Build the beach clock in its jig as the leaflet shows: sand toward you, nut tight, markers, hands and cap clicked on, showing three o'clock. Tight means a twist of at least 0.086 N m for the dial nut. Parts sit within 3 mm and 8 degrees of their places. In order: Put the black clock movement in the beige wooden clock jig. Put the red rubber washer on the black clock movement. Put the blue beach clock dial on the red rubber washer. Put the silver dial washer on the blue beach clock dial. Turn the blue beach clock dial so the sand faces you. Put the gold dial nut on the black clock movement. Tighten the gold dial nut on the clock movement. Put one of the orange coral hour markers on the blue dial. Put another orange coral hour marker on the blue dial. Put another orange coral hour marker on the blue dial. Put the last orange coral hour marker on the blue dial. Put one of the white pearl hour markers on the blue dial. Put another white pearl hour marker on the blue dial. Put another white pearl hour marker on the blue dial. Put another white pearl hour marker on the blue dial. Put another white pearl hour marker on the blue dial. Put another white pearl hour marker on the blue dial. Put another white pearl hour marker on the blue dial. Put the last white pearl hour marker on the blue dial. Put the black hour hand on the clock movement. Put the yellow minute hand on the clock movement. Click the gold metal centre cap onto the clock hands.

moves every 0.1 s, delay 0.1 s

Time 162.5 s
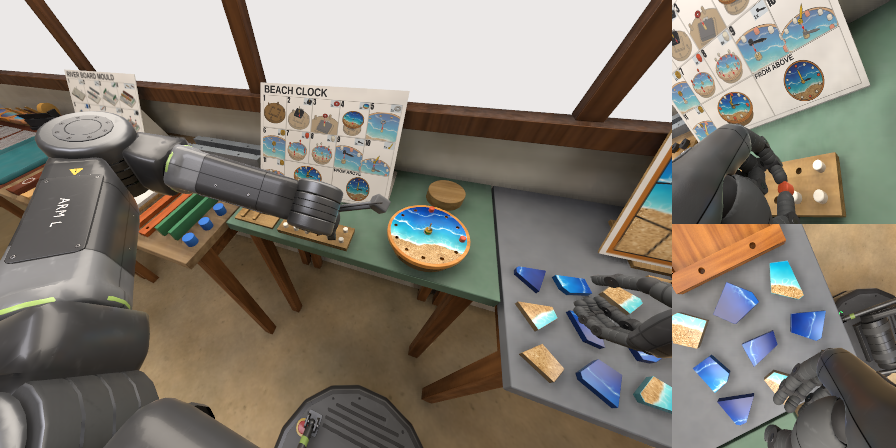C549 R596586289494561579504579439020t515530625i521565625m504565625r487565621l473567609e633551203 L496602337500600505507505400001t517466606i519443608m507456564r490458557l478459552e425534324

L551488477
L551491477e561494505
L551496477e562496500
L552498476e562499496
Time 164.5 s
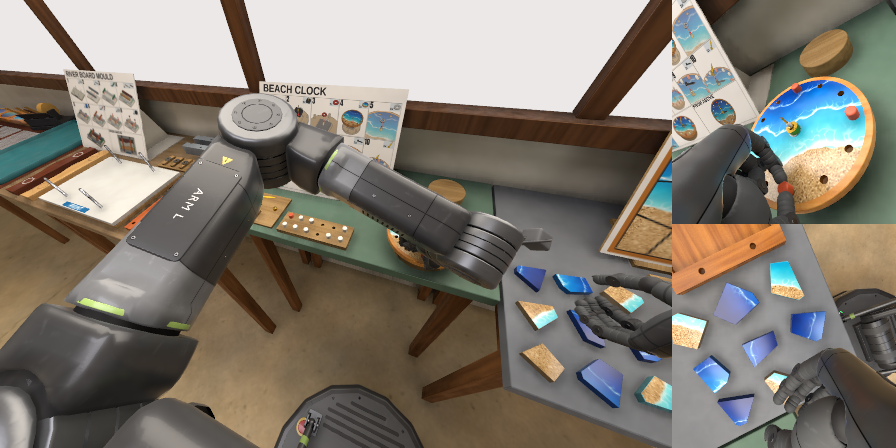C549 R596586289494561579504579439020t515530625i521565625m504565625r487565621l473567609e632551203 L539603319499600504509504401001t517466606i519443608m507456564r490458557l478459552e472536324

hold
Lt501492496i501508495m500500501r500500501l501500501
Lt502486493i502513492
Lt503482490i504517489r500499500l501500500
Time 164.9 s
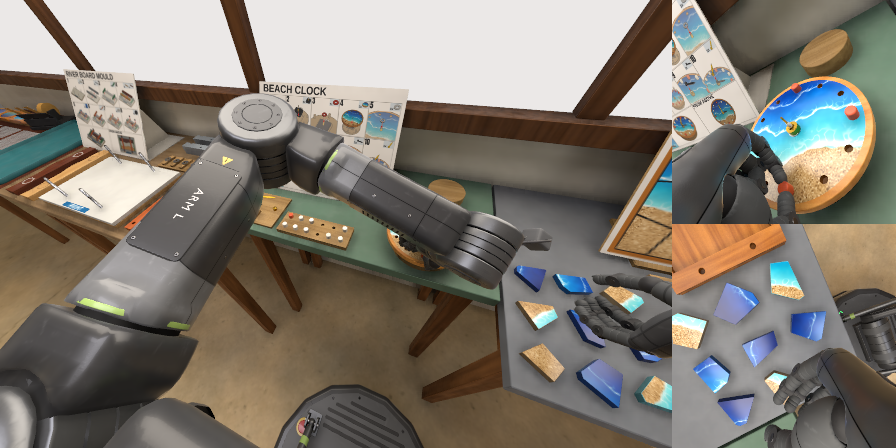C549 R596586289494561579504579439020t515530625i521565625m504565625r487565621l473567609e632551203 L539603319499600504509504401001t518466606i518443608m507456564r490458558l478459553e472536324

Lm500499499r500499498l500500499
L499501499t503481490i502517488
L499504499m500499498l500499499
L498505499
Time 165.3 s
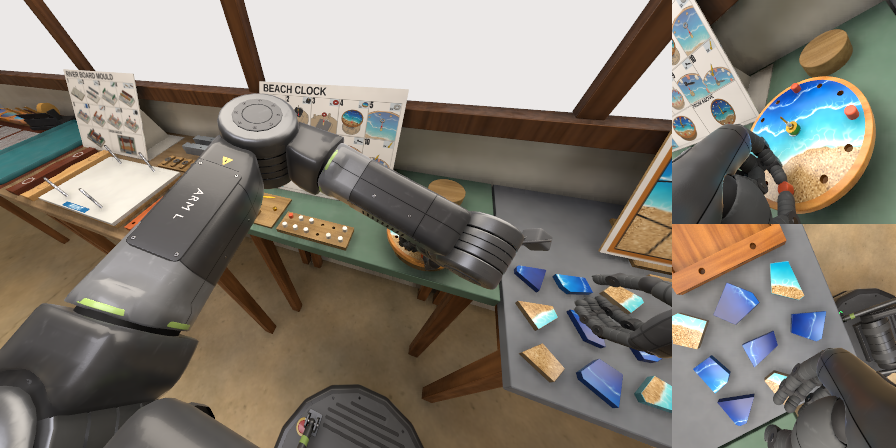C549 R596586289494561579504579439020t515530625i521565625m504565625r487565621l473567609e632551203 L539603319500600504509505401001t518466606i518443608m507455564r490457557l478459552e472537324

L498507500
L499508500
L499508500
hold
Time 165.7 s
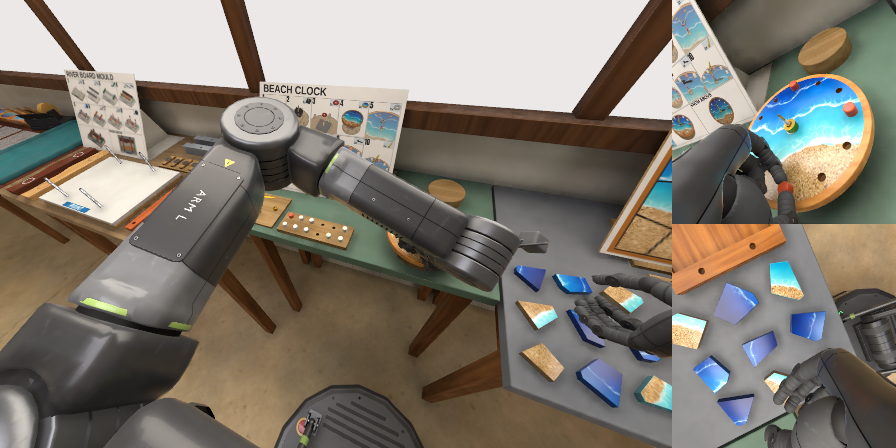C549 R596586289494561579504579439020t515530625i521565625m504565625r487565621l473567609e632551204 L539605319500600505509505401002t518466606i518443608m507455563r490457556l478458551e472538324

hold
L499503500
L499501500t502486493i503514492
L499500500t501495498i501505498
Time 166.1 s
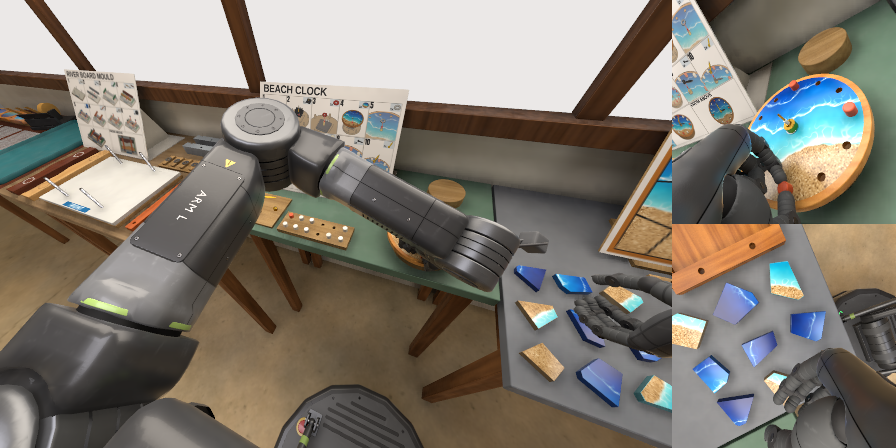C549 R596586289494561579504579439020t515530625i521565625m504565625r487565621l473567609e632551204 L539605319500600505509505401002t518466606i518443608m507455563r490457556l478458551e472538324

Lt500501500i500499500
hold
Lt500502500i500498500
Lt500503500i500497500
hold
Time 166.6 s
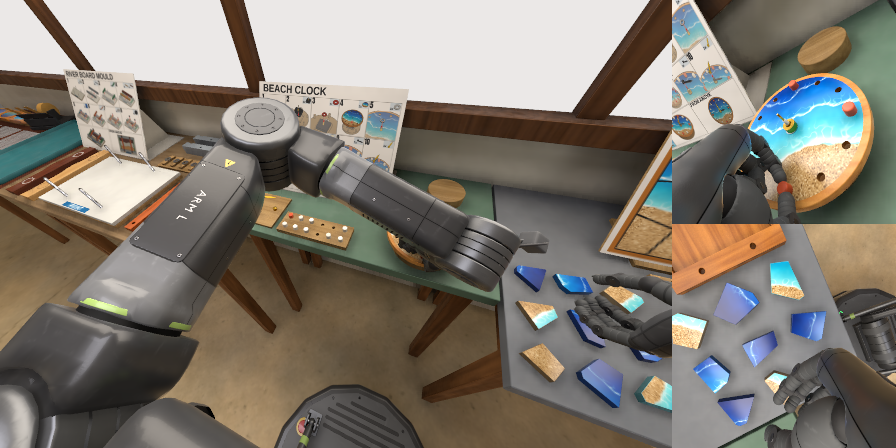C549 R596586289494561579504579439020t515530625i521565625m504565625r487565621l473567609e632551203 L539605319499600504509504401004t518467606i518441608m507455563r490457556l478458551e472538324

Lt500502500
L498497499t500502500
L495485501500501500500
L489474504500503500500t500500501i499498500m500501502r500501501l500501501e484482502
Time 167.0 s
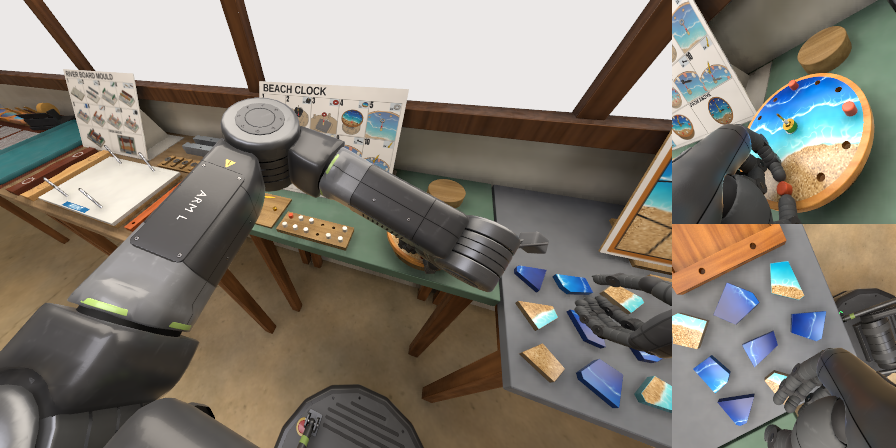C549 R596586289494561579504579439020t515530625i521565625m504565625r487565621l473567609e632551203 L539604319499600504509504400008t518470606i518439608m507455563r490457556l478458551e471537324

L474477513500509500500t500498500m500501505r500502504e462483507
L458488521500515500500m500502507r500501504l500501503e439489510
L448496527500518500500m500501507r500502504l501502506e425495508
L446498528500518500500m499500506r500501506e420499502
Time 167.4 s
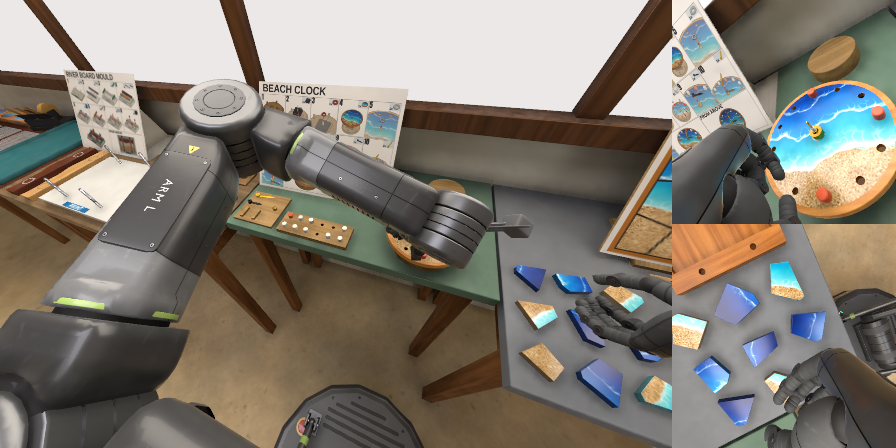C549 R596586289494561579504579439020t515530625i521565625m504565625r487565621l473567609e632551203 L527597325500600504495504400007t518469606i518437608m507457569r490459560l478459554e450531327

L448500527500518500500l500500503e419503495
L449500527500518500500r500499503l500500502e419506487
L448502527500518500500m500500502r500500502e419509479
L447503527500518500500m500500501r500500501e422513472
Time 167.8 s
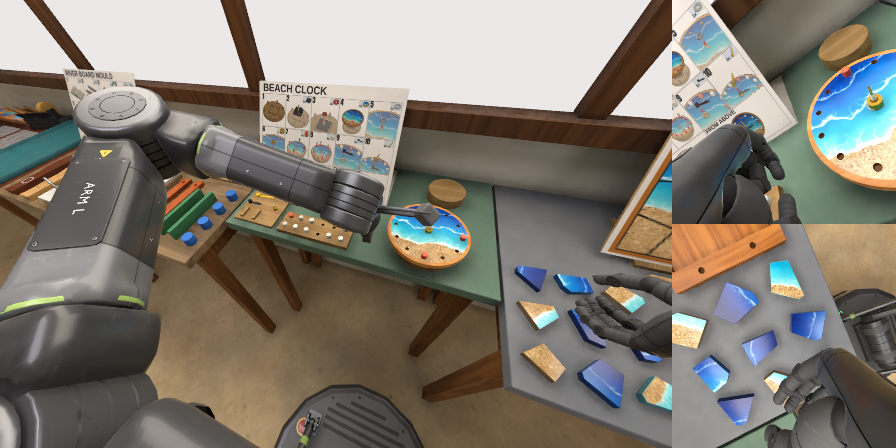C549 R596586289494561579504579439020t515530625i521565625m504565625r487565621l473567609e632551203 L507597336501600504470504405007t518468606i518437608m506456573r490460565l478460558e418533322

L447504527500518500500e428513466
L448504528500518500500l501500501
L448503528500518500500
L448505527500518500500
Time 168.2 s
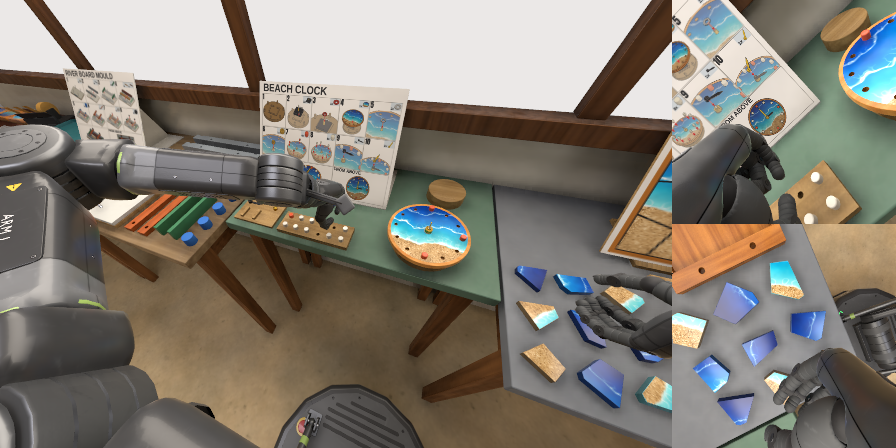C549 R596586289494561579504579439020t515530625i521565625m504565625r487565621l473567609e633551203 L487599347502600504447504415007t518468606i518437608m506457574r490460566l479461559e393539308

L448504528500518500500
L450505526500518500500
L459508521501515500500
L471512515501511500500
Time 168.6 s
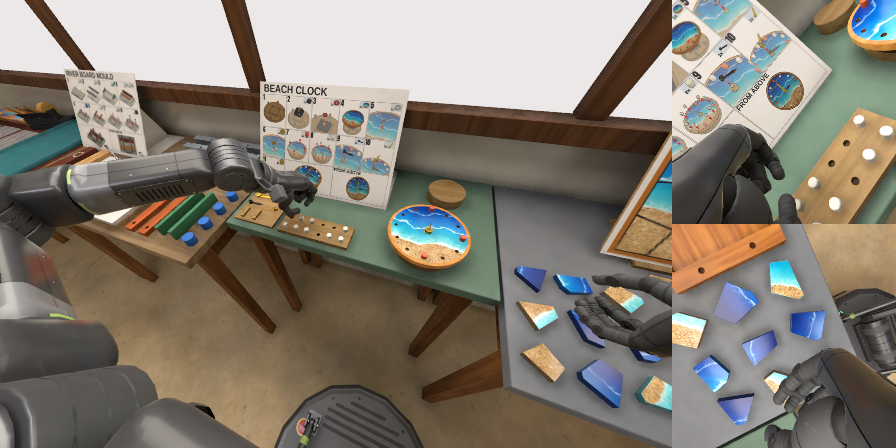C549 R596586289494561579504579439020t515530625i521565625m504565625r487565621l473567609e633551203 L467602358503600502428504430007t518468606i518437608m506457574r490460566l479461560e382544296

L485509508
L495503502
hold
hold
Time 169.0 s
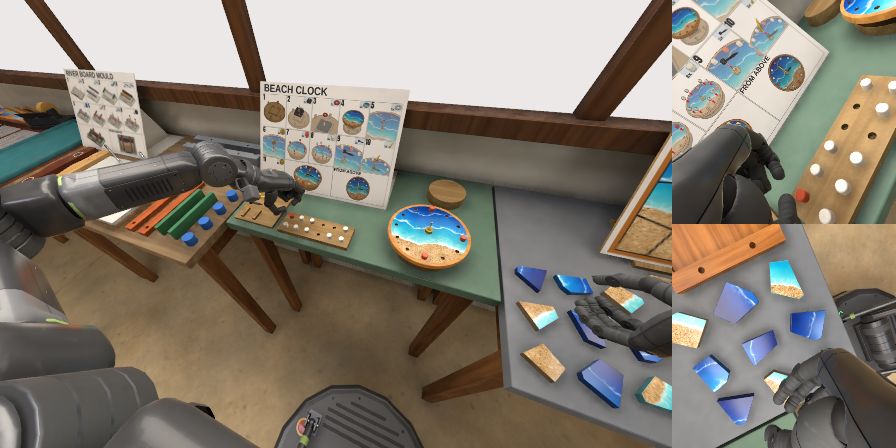C549 R596586289494561579504579439020t515530625i521565625m504565625r487565621l473567609e633551203 L461605361503600503424504435007t518468606i518437608m506457574r490460566l479461560e381546295

hold
hold
L501499499
L502499499
hold
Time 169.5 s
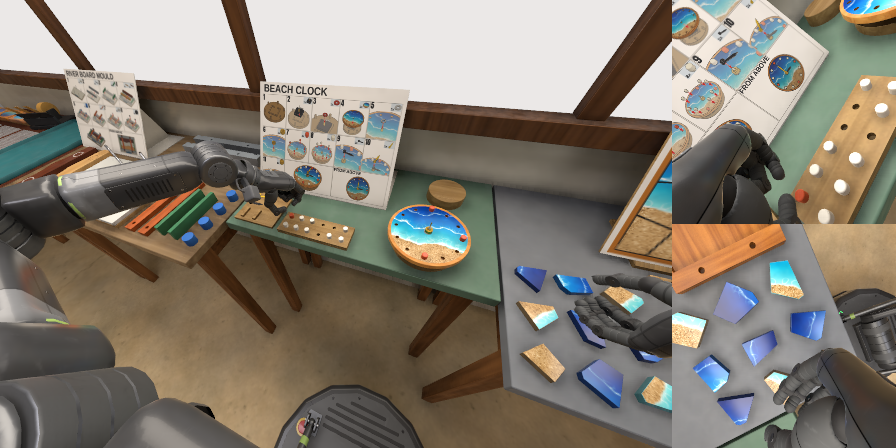C549 R596586289494561579504579439020t515530625i521565625m504565625r487565621l473567609e633551203 L461605361503600503424504435007t518468606i518437608m506457574r490460566l479461560e381545296

hold
hold
L500508499
L500517499
L500521499e503501504
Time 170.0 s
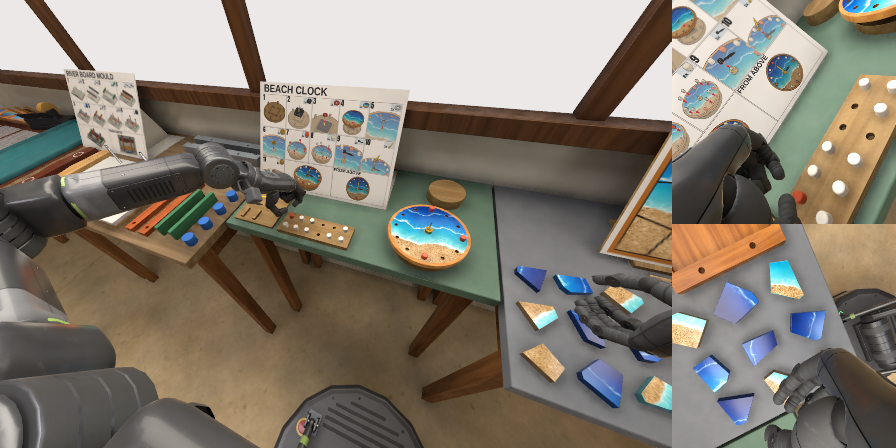C549 R596586289494561579504579439020t515530625i521565625m504565625r487565621l473567609e633551203 L462608361503600503424504435007t518468606i518437608m506457574r490460566l479461560e382546296

L500516499e502499503
L499508500
L499502499
hold
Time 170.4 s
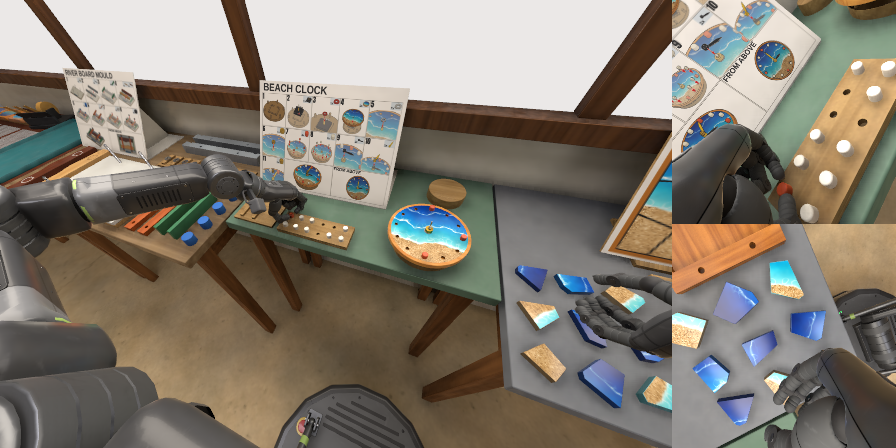C549 R596585289494561579504579439020t515530625i521565625m504565625r487565621l473567609e633551203 L461613360503600503424504435007t518468606i518437608m506457574r490460566l479461560e382545297

Lt499498500i500503500
L500499499t500495500i501505500
hold
Li501505500
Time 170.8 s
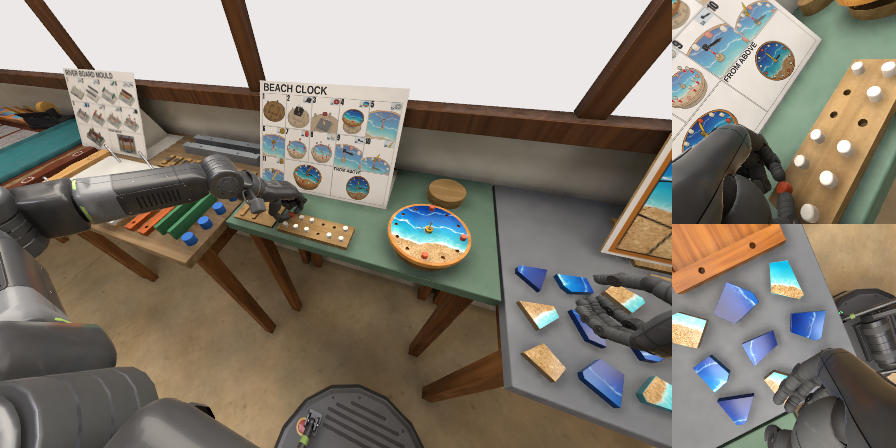C549 R596585289494561579504579439020t515530625i521565625m504565625r487565621l473567609e633551203 L461612360503600503424504435002t518465606i518440608m506457574r490460566l479461560e382545297

Lt500502500i500501500
Lt500500498i500503498m500500499r500500498l500500499
Lt500498498m500500497r500500497l500500497
Lt500496498i500504498
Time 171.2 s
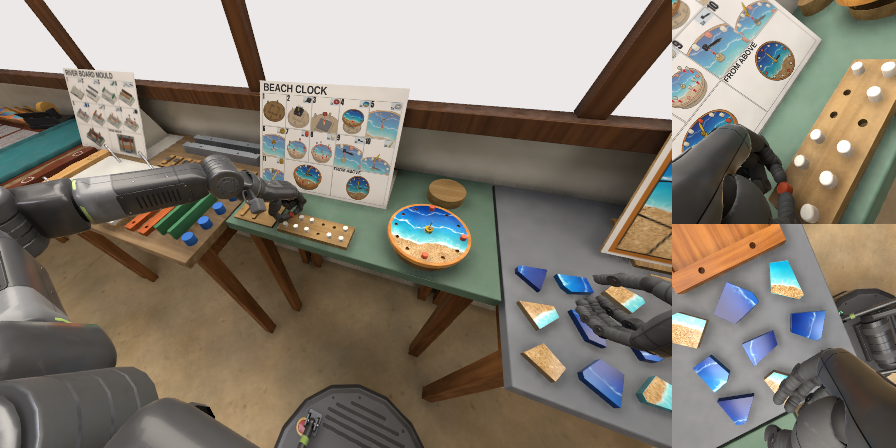C549 R596586289494561579504579439020t515530625i521565625m504565625r487565621l473567609e633551203 L461612360503600503424504435002t517466605i518442607m506457573r490460565l479461559e382545297

Lm500500497r500500497l501500497
Lm500500497r500500497
Lt501496499m500500497l500500498
Lm500500497r500500497l500500498
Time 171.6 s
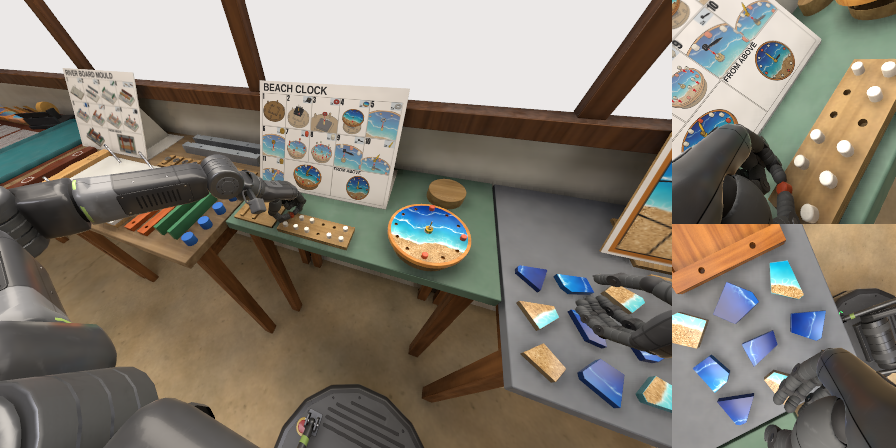C549 R596586289494561579504579439020t515530625i521565625m504565625r487565621l473567609e633551203 L461613360503600503424504435001t517466606i518442607m506457569r490460561l479460555e382545297

Lm500500497l500500498
hold
Lm500499498r500499498l500499498
hold
L500498499
L500497499m500500499r500498499l500499500
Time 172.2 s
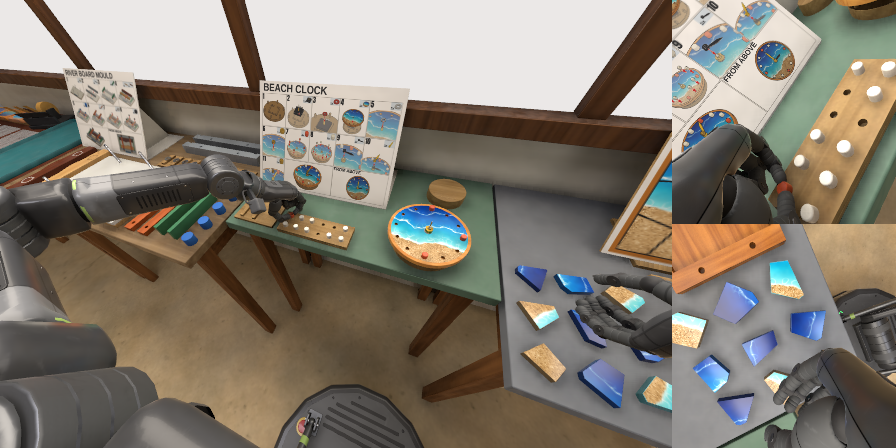C549 R596585289494561579504579439020t515530625i521565625m504565625r487565621l473567609e633551203 L461613360503600503424504435002t518466606i518442608m506456565r490460558l478459552e382545297

L500494500
L500491500
L502486499
L505481497
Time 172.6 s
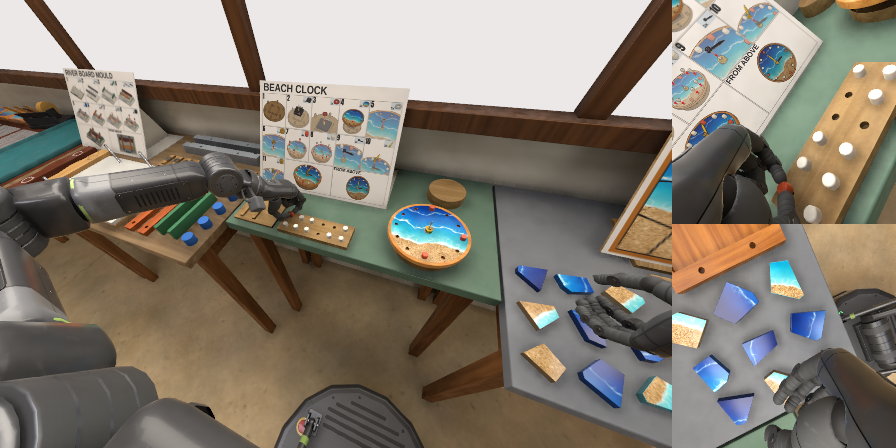C549 R596585289494561579504579439020t515530625i521565625m504565625r487565621l473567609e633551203 L461610360503600503424504435002t518466606i518442608m506456564r490458557l478459552e382545296

L518479494
L535484490
L549488486
L553490486e527486527
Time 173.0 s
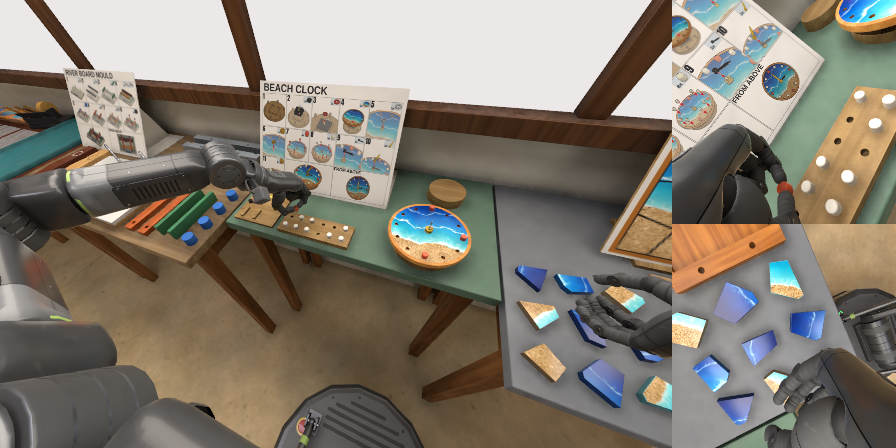C549 R596585289494561579504579439020t515530625i521565625m504565625r487565621l473567609e633551203 L471604358503600503424504435002t518466606i518442608m506456564r490458557l478459552e387542302

L553491485e532484528
L553491485
L552491484500499500500
L553489485
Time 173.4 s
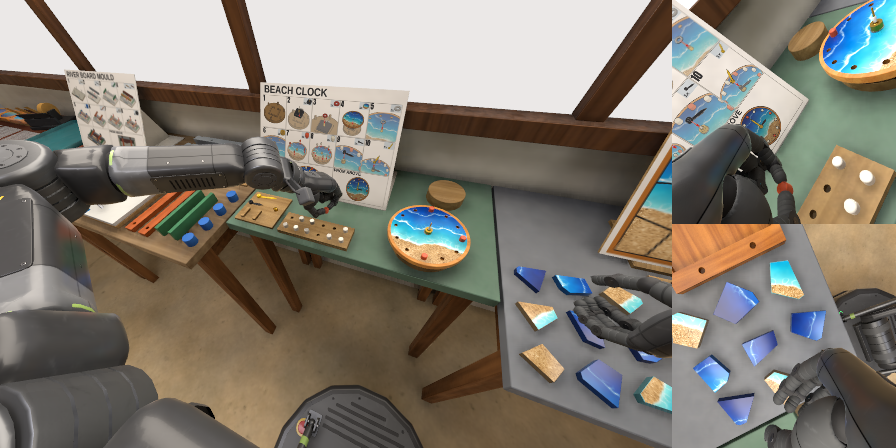C549 R596586289494561579504579439020t515530625i521565625m504565625r487565621l473567609e633551203 L492601353503600503424504435002t518466606i518442608m506456564r490458557l478459552e401537313

L552491485e542489523
L553492485e547490522
L552494485e548492519
L552497485e551496517
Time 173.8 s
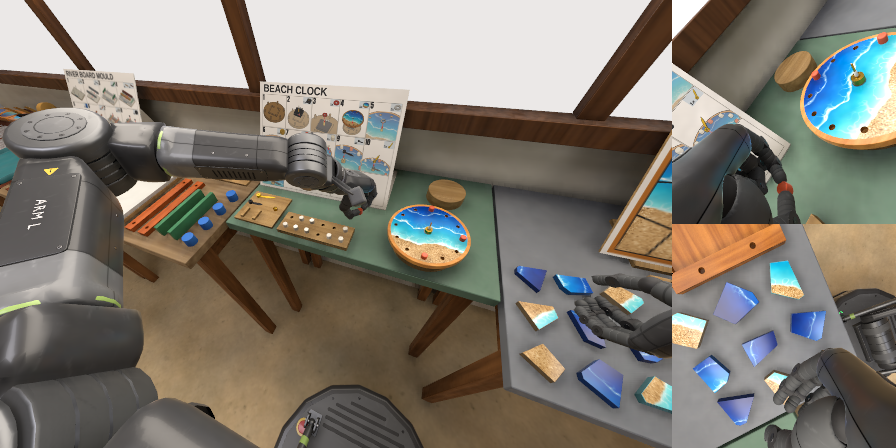C549 R596586289494561579504579439020t515530625i521565625m504565625r487565621l473567609e633551203 L513597347503600503424504435002t518466606i518442608m506456564r490458557l478459552e418533322

L544503487e543497512
L530513491
L515513496
L504509498
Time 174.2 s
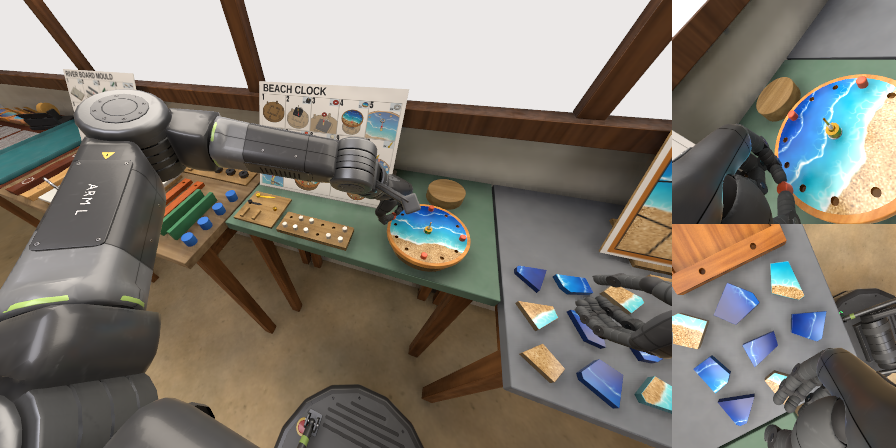C549 R596586289494561579504579439020t515530625i521565625m504565625r487565621l473567609e632551203 L529601343503600503424504435002t518466606i518442608m506456564r490458557l478459552e432535326

hold
hold
L499499499
hold
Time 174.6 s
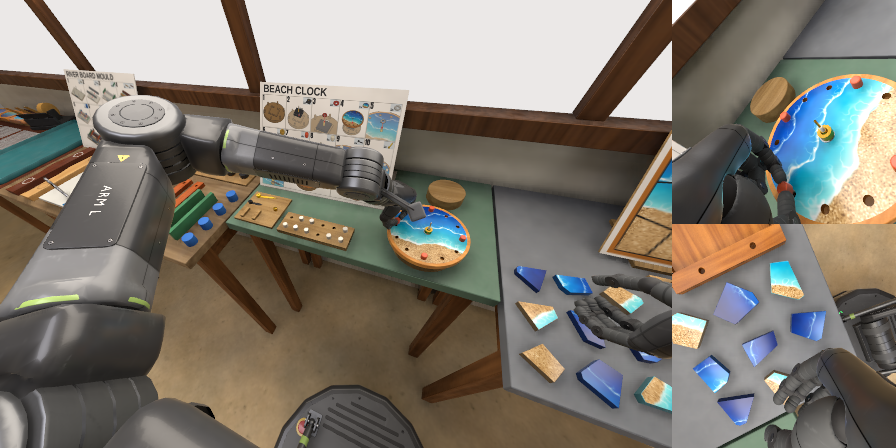C549 R596586289494561579504579439020t515530625i521565625m504565625r487565621l473567609e632551203 L530602343503600503424504435002t518466606i518442608m506456564r490458557l478459552e432535326

L498502499
L497504500500499500500
L497504500
hold
hold
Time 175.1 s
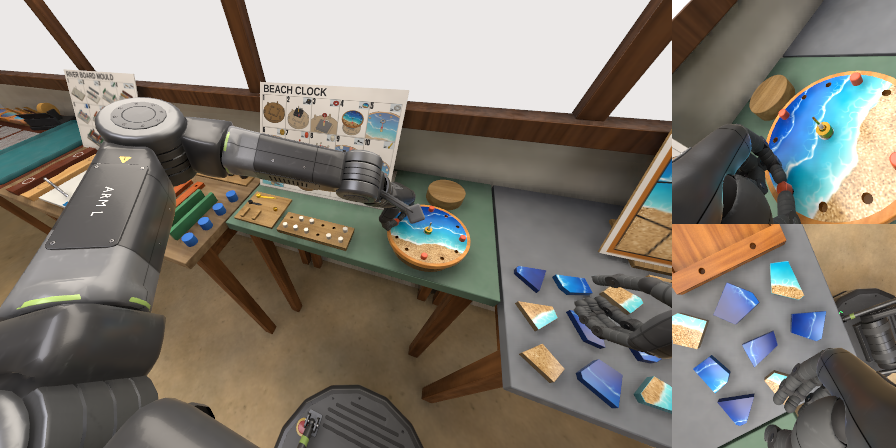C549 R596586289494561579504579439020t515530625i521565625m504565625r487565621l473567609e632551203 L529603343503600503425504434002t518466606i518442608m506456564r490458557l478459552e432536326

hold
Lt500492496i501507497m500500501r500500501
Lt501486492i503513493
Lt502482489i504516490r499500500
Lm500499499r499499499l500500499
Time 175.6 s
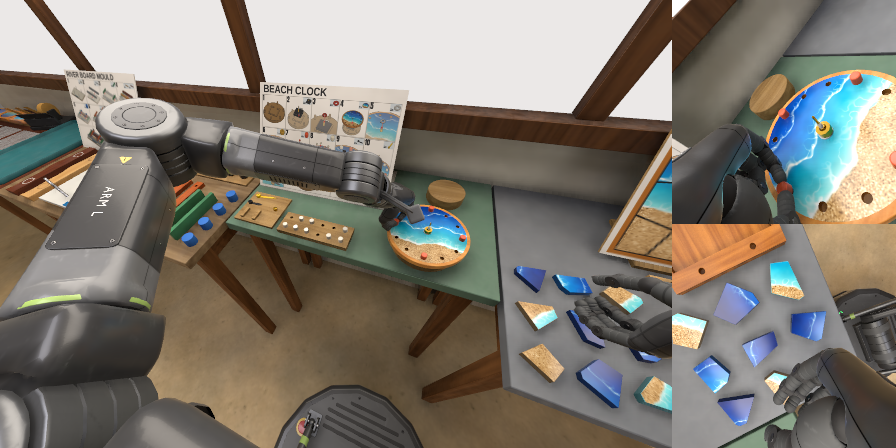C549 R596586289494561579504579439020t515530625i521565625m504565625r487565621l473567609e632551203 L529603343503600503425504434001t518465606i518442608m506456565r490458558l478459552e432536326

L499502500t502481489i504517490m500499498r500499498
L499504500
L499506500
L499507499
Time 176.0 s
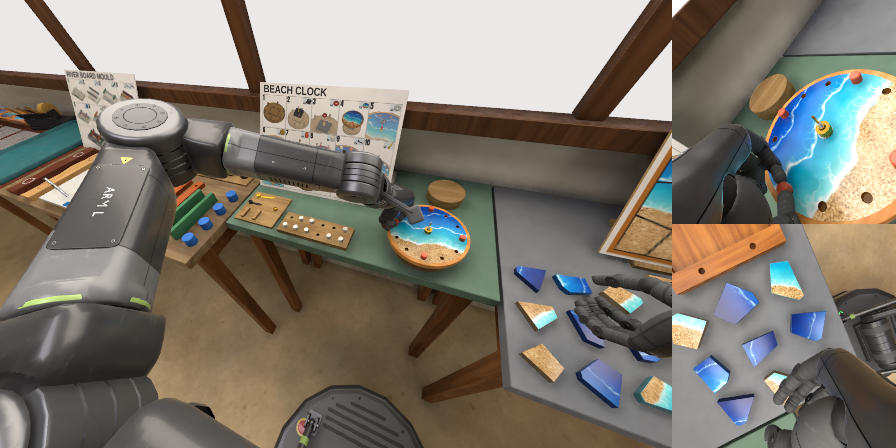C549 R596586289494561579504579439020t515530625i521565625m504565625r487565621l473567609e633551203 L529604343503600503425504434002t518465606i518442608m506455563r490457556l478459552e432536327

L499508500
L499508500
hold
hold
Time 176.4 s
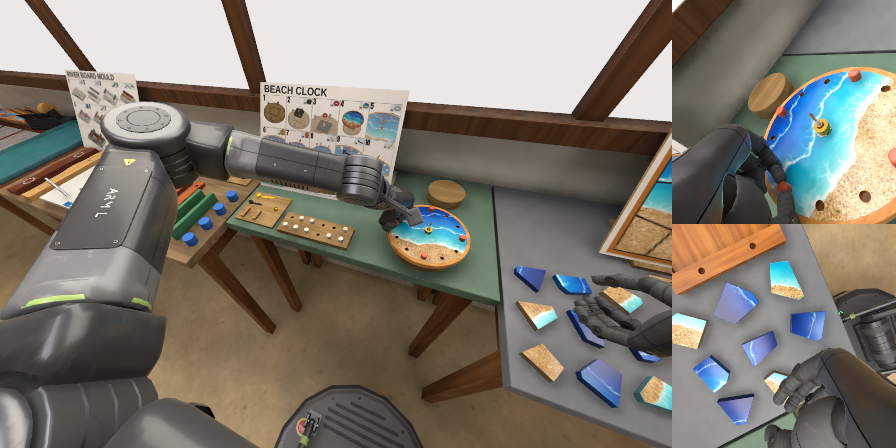C549 R596586289494561579504579439020t515530625i521565625m504565625r487565621l473567609e633551204 L530605343504600503425505434002t518465606i518442608m506455563r490457556l478459551e433537327

hold
L499504499
L499501499t501486492i502513493
L499500500t500495498i501505498
Lt499501500i498500500
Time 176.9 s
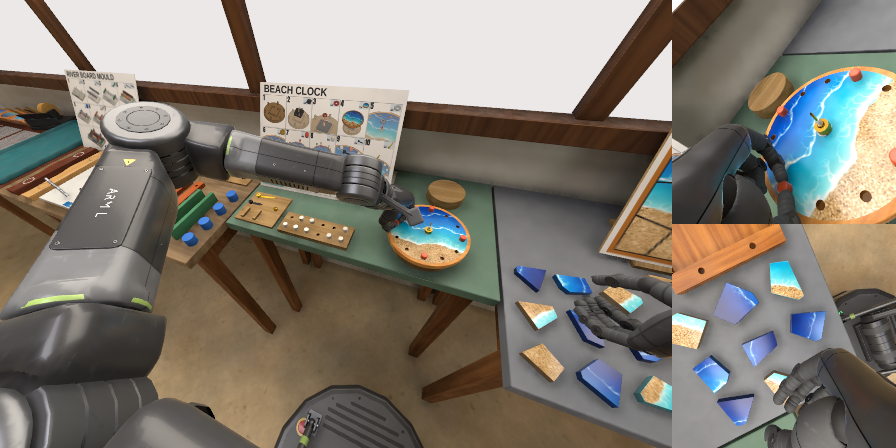C549 R596586289494561579504579439020t515530625i521565625m504565625r487565621l473567609e633551203 L529605343503600503425504434001t518465606i524443608m506455563r490457556l478459551e432537326

Lt500502500i494498500
Lt501503501i498498500
Lt501503501i499497500
Lt501502500
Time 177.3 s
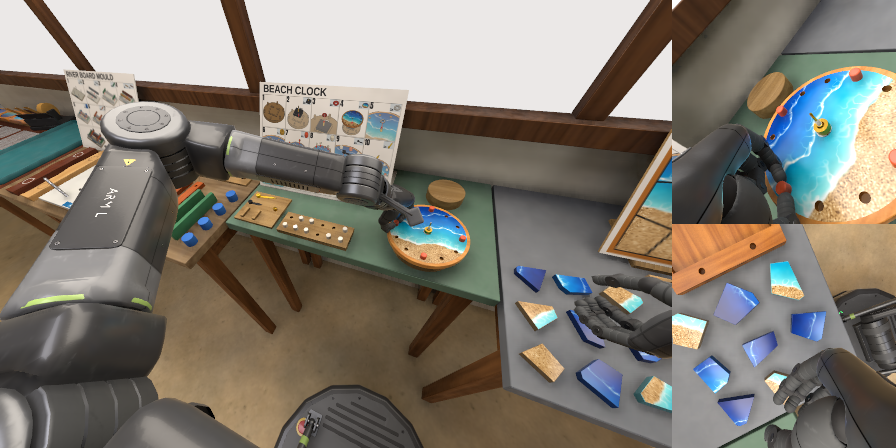C549 R596586289494561579504579439020t515530625i521565625m504565625r487565621l473567609e632551203 L529605343503600503425504434005t517468606i518441608m506455563r490457556l478459551e432537326

L499499499
L499497499t500501500i500499500
L497486499
L493476500500498499500t500499500i500498500m500501502r500501501l500501501
L489477501500491499500t500499500m500501505r500502504l501501504e492486496
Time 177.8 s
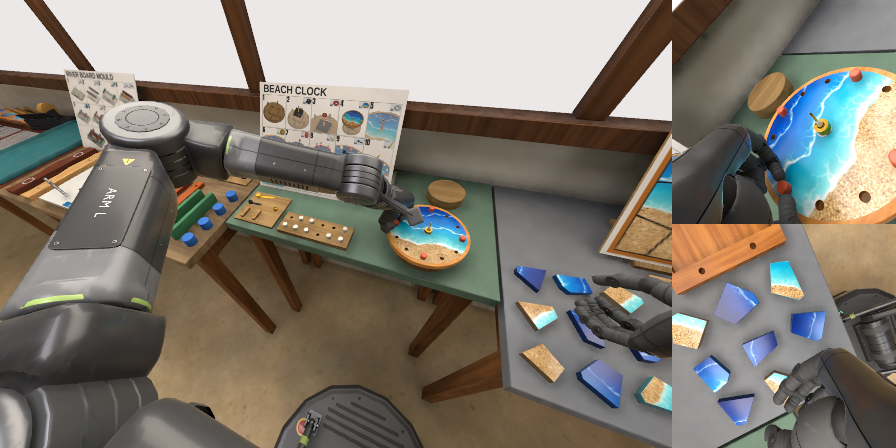C549 R596586289494561579504579439020t515530625i521565625m504565625r487565621l473567609e632551203 L529602343503600503425504434007t518469606i518439608m506455563r490457556l478459551e431535326

L484487501500484500500i500499500m500502507l500501503
L482495501500481500500m500501507r500503504l501502503
L480497502500480500500m500500506r500501505l501502503
L479498502500480500500
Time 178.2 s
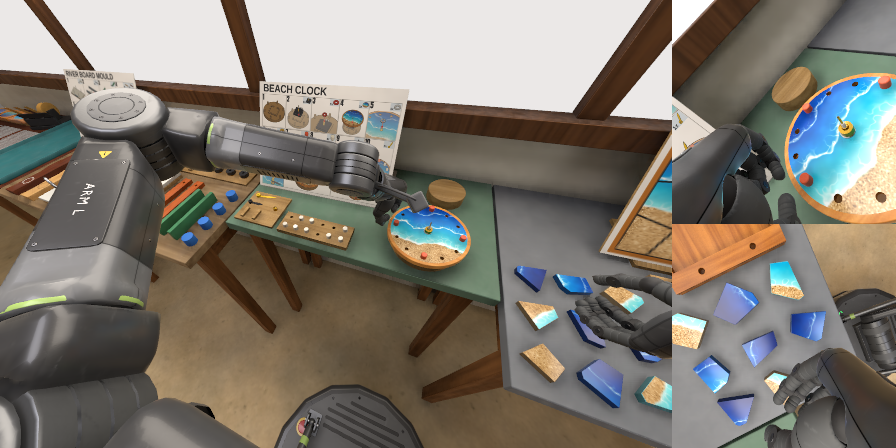C549 R596586289494561579504579439020t515530625i521565625m504565625r487565621l473567609e632551203 L523597343503600503440505420006t518468606i518437608m506457571r490460561l478461555e428532325

L478499502500480500500r500499503
L478501501500481501500m500500501r500500502l500500502e499498499
L479502501500481501500e501496499
L479502501500481501500
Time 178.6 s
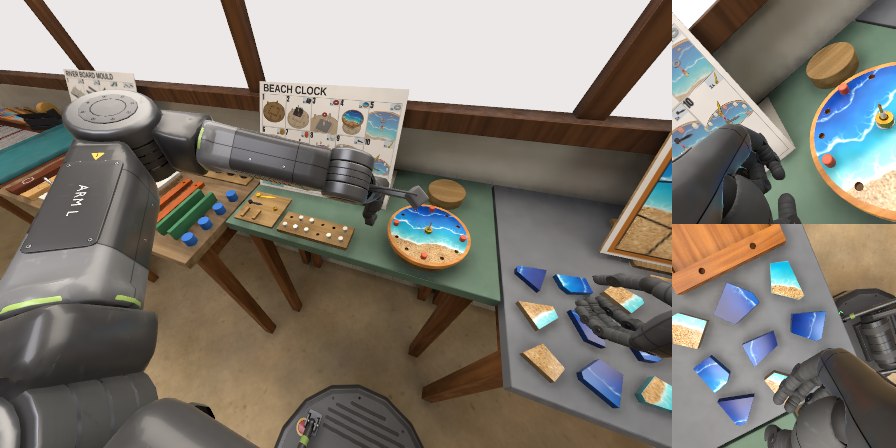C549 R596586289494561579504579439020t515530625i521565625m504565625r487565621l473567609e633551203 L514598344502600504465504407006t518468606i518437608m506457574r490460565l479462558e427532324

L479503502500480500500l500499501
L478505502500480500500
L478506502500480500500
L478506501500480501500
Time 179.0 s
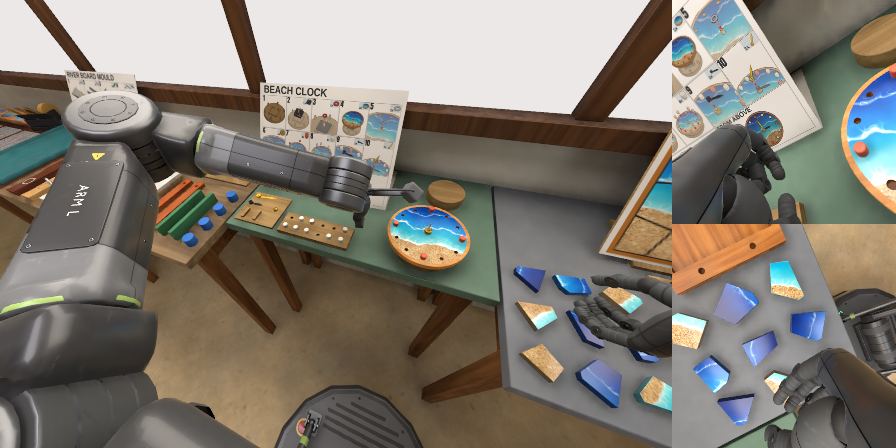C549 R596586289494561579504579439020t515530625i521565625m504565625r487565621l473567609e633551203 L506600345501600504491504400006t518468606i518437608m506457574r490460566l479461559e426533324

L479507501500481501500
L484510501500485500500e503502501
L488512501500490500500e502503501
L494508500500495500500
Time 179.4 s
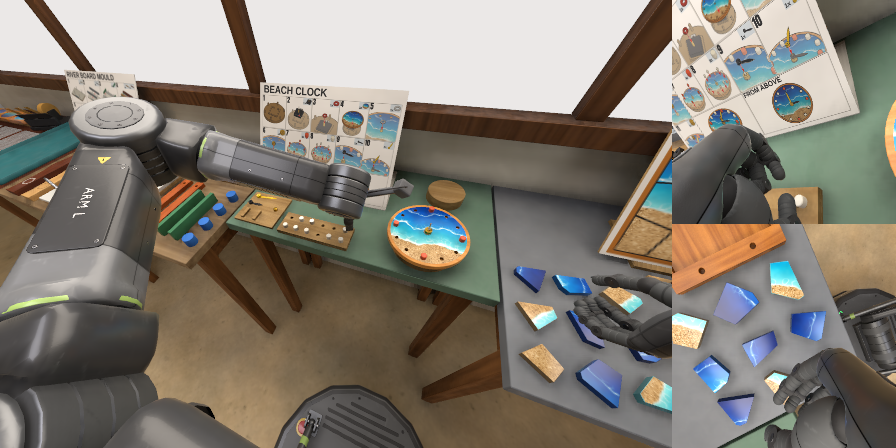C549 R596586289494561579504579439020t515530625i521565625m504565625r487565621l473567609e633551203 L499604346500600504515504401006t518468606i518437608m506457574r490460566l479461559e427535325

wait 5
L499499500
hold
L498499500
hold
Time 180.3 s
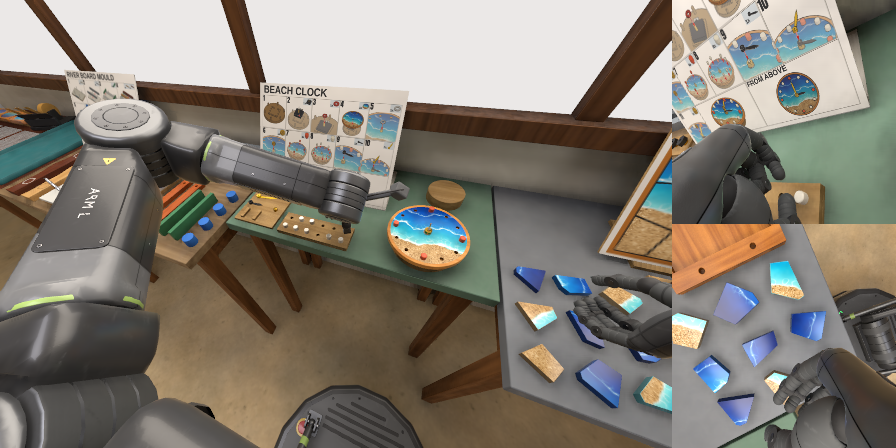C549 R596586289494561579504579439020t515530625i521565625m504565625r487565621l473567609e633551203 L498605346499600504518504402006t518468606i518437608m506457574r490460566l479461559e427535325

hold
hold
L499509499
L499518499
L499521499
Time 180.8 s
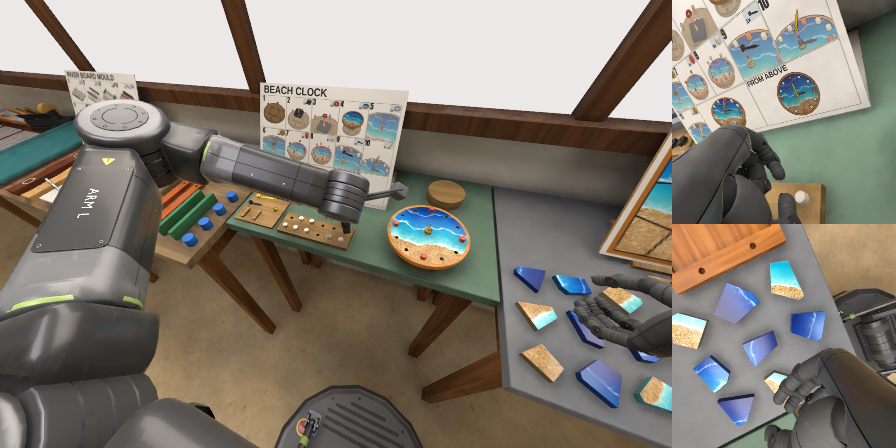C549 R596586289494561579504579439020t515530625i521565625m504565625r487565621l473567609e633551203 L498607346499600504518504402006t518468606i518437608m506457574r490460566l479461559e427537326

L499516500
L499508500
L499503499
hold
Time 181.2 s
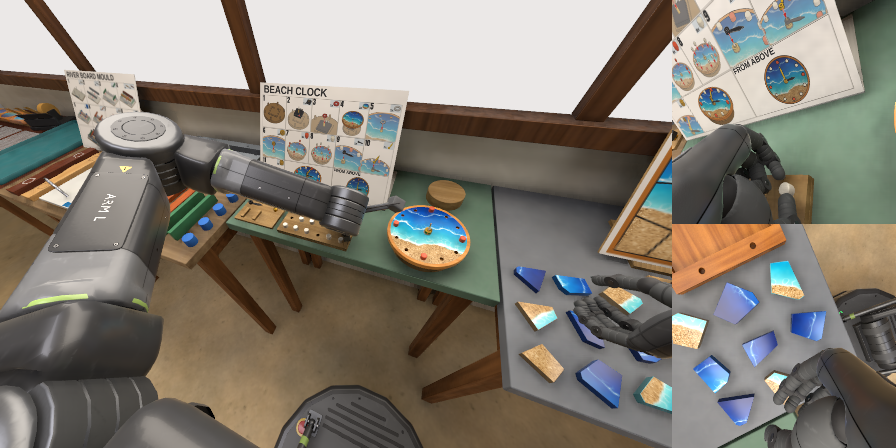C549 R596586289494561579504579439020t515530625i521565625m504565625r487565621l473567609e633551203 L498613346499600504518504402006t518468606i518437608m506457574r490460566l479461559e428540326

Lt500498501i500503500
Lt500495500i501505500
hold
Lt500497500i501505500
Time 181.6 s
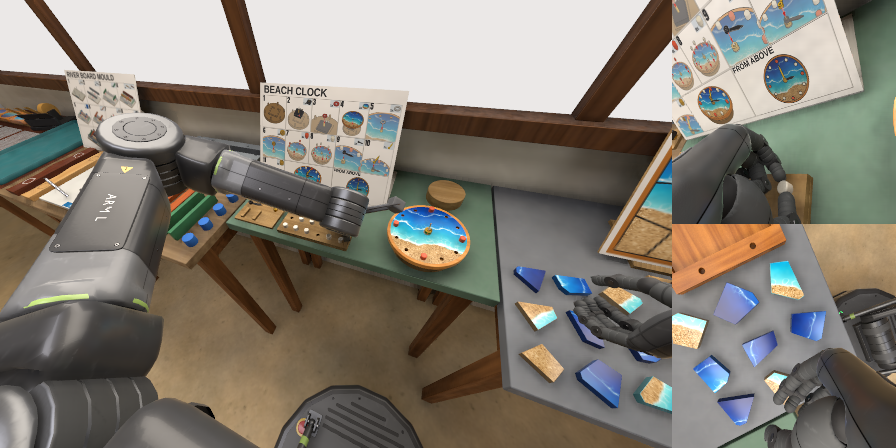C549 R596586289494561579504579439020t515530625i521565625m504565625r487565621l473567609e633551203 L498613346499600504518504402002t518465606i519441608m506457574r490460566l479461559e428540326

Lt500501499i500502499
Lt500499498i500503498m500500498r500499498l500500498
Li500503497m500500497r500500497l501500497
Lt500496498i500504498m500500497
